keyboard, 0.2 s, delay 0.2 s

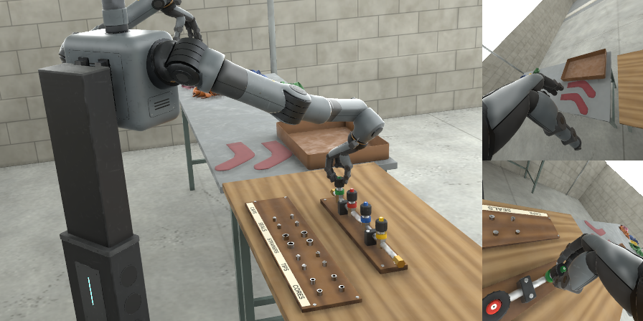R 268 735 1828, 0 100 0, -74 0 67, 25, tips 16 24 124, 25 66 124, 6 66 125, -13 40 66. L -217 311 2188, 0 100 0, -61 0 -79, 96, tips 17 13 122, 29 -106 123, 6 -107 125, -18 -107 121. Base. Camera 841, -2 34 94, 100 7 0

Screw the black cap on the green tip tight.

R> s1 e20 x18 index 0 -2 0 middle 0 -1 0 ring 0 0 -3 L> d1
